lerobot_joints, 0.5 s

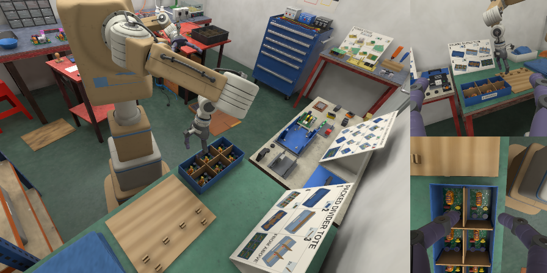R joints 82 54 -115 127 -74 -14 53, 205 -344 170, -18 -6 -98, -31 95 -1, 50, tips 0 -33 146, 0 33 146. L joints 24 39 -18 102 -66 31 126, 348 106 386, 0 -100 -7, -100 0 -1, 126, tips 0 75 146, 0 -74 147. Torso joints 675. Base. Camera -58 -823 812, 38 59 -71, 89 -43 12
{"right_j1.pos": 82.1, "right_j2.pos": 54.0, "right_j3.pos": -114.6, "right_j4.pos": 126.6, "right_j5.pos": -74.2, "right_j6.pos": -13.6, "right_j7.pos": 53.2, "right_grip.pos": 39, "right_thumb_x.pos": 0.0, "right_thumb_y.pos": -33.1, "right_thumb_z.pos": 146.1, "right_index_x.pos": 0.0, "right_index_y.pos": 33.0, "right_index_z.pos": 146.5, "left_j1.pos": 24.0, "left_j2.pos": 39.0, "left_j3.pos": -18.4, "left_j4.pos": 102.0, "left_j5.pos": -66.2, "left_j6.pos": 31.3, "left_j7.pos": 125.5, "left_grip.pos": 100, "left_thumb_x.pos": 0.0, "left_thumb_y.pos": 74.6, "left_thumb_z.pos": 146.0, "left_index_x.pos": 0.0, "left_index_y.pos": -74.1, "left_index_z.pos": 146.5, "t1.pos": 674.7, "forward.pos": 0.0, "left.pos": 0.0, "turn_left.pos": 0.0}

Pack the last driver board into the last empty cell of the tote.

{"right_j1.pos": 87.7, "right_j2.pos": 53.6, "right_j3.pos": -118.2, "right_j4.pos": 128.8, "right_j5.pos": -73.6, "right_j6.pos": -10.5, "right_j7.pos": 55.2, "right_grip.pos": 40, "right_thumb_x.pos": 0.0, "right_thumb_y.pos": -33.3, "right_thumb_z.pos": 146.1, "right_index_x.pos": 0.0, "right_index_y.pos": 33.4, "right_index_z.pos": 146.4, "left_j1.pos": 24.0, "left_j2.pos": 39.1, "left_j3.pos": -18.4, "left_j4.pos": 102.1, "left_j5.pos": -66.2, "left_j6.pos": 31.3, "left_j7.pos": 125.6, "left_grip.pos": 100, "left_thumb_x.pos": 0.0, "left_thumb_y.pos": 74.6, "left_thumb_z.pos": 146.0, "left_index_x.pos": 0.0, "left_index_y.pos": -74.1, "left_index_z.pos": 146.5, "t1.pos": 674.6, "forward.pos": 0.0, "left.pos": -0.1, "turn_left.pos": 0.0}
